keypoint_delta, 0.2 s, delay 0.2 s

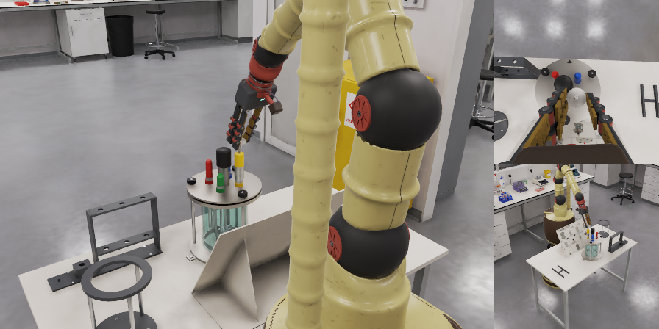R -14 450 1182, -26 91 32, 77 -1 63, 34. Base. Camera 810, 0 41 91, 100 -1 0

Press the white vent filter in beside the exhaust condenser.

R500510499528501522476501479 B500500500
